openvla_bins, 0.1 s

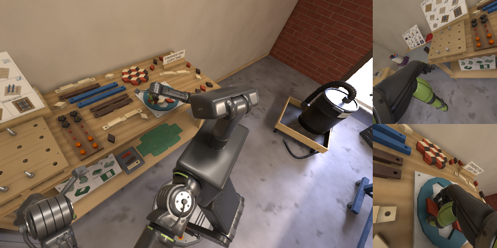R -234 -160 1161, -13 60 79, -20 -79 57, 30, tips 15 16 125, 15 77 126, 6 43 74, -10 41 66, -22 39 59. L -393 257 505, -14 60 79, 95 30 -6, 96, tips 15 12 123, 21 -106 124, 4 -106 125, -13 -107 122, -28 -104 102. Base. Camera 889, 14 -60 -79

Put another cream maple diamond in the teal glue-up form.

129 125 124 128 128 128 80 128 128 128 128 128 128 128 128 128 128 128 128 128 128 128 128 128 128 128 128 128 255 128 128 128 128 128 128 128 128 128 128 128 128 128 128 128 128 128 128
